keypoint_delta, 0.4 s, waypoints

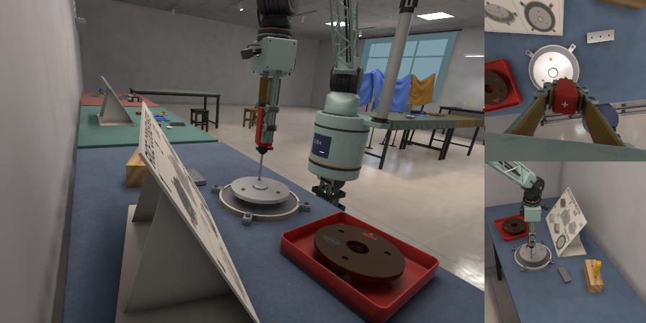R 76 145 747, 0 100 0, -24 0 97, 41. Camera 336, 2 30 95, 100 -8 0

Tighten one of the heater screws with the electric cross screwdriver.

R501496500498500512503500488
